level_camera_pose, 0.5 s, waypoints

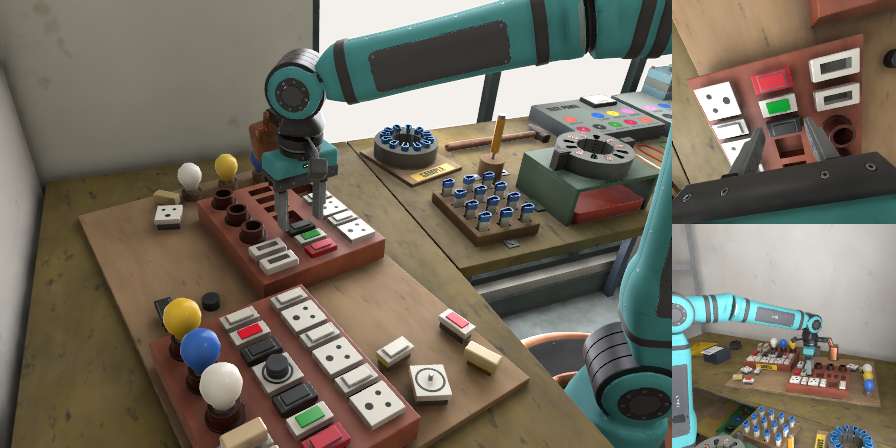R -44 487 738, 0 100 0, -84 0 -55, 55. Base. Camera 568, 2 56 83, 100 -3 0
R489622435500600500416500445055 B500500500

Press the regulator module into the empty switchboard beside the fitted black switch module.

R513618394500600500461500408057
